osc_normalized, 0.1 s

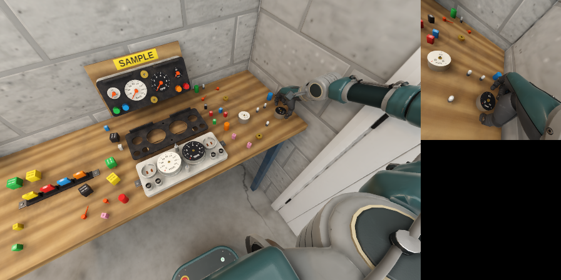R 482 -536 38, 0 1 -100, 99 -12 0, 42, tips 15 8 124, 15 86 125, 6 43 74, -10 40 66, -22 39 59. Base. Camera 117 -37 599, 52 -24 -82, -43 -90 0

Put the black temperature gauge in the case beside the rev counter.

[0.001, 0.000, -0.021, 0.000, 0.000, 0.000, 0.12, 0.000, 0.000, 0.000, 0.000, 0.000, 0.000, 0.000, 0.000, 0.000, 0.000, 0.000, 0.000, 0.000, 0.000, 0.000, 0.000, 0.000, 0.000]
